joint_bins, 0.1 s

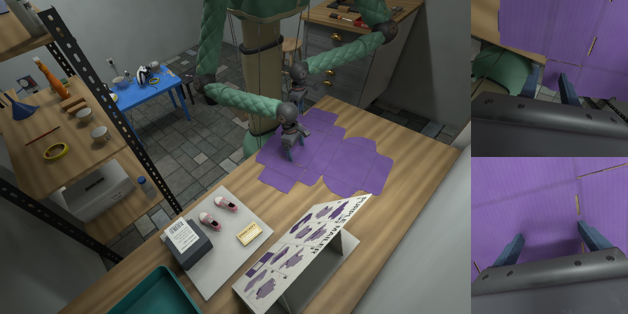R joints 4 27 -22 105 28 -82 -3, 645 -250 17, 23 13 -97, 49 -87 0, 100. L joints 37 23 -92 114 26 -89 122, 426 -87 30, 17 -2 -99, 49 -87 10, 36. Torso joints 929. Base. Camera 1234 -705 860, -63 18 -76, 41 90 -13

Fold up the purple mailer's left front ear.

128 128 128 127 128 128 128 232 127 127 128 126 127 130 127 84 128 128 128 128
